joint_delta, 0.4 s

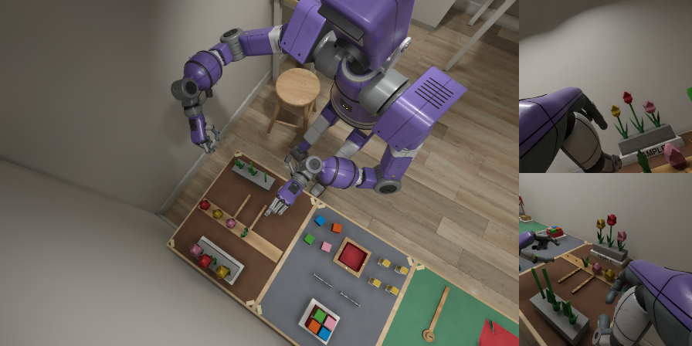R joints 58 59 -25 99 99 -72 -5, 477 -230 168, -28 41 -87, 83 56 0, 9, tips 18 30 107, 18 64 108, 7 43 74, -10 40 66. L joints 28 22 -46 120 -66 -61 87, 496 78 123, 81 -1 -59, -57 -26 -78, 28, tips 15 -17 125, 15 -76 125, 6 -43 74, -10 -41 66. Torso joints 423. Base. Camera 601 190 998, -19 -26 -95, -74 67 -4

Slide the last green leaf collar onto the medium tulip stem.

R500500500499500500500499t500500500i500500500m500500500r500500500 L526439573476647470507501t500500500i499500500m501500500r500500500 B500500500
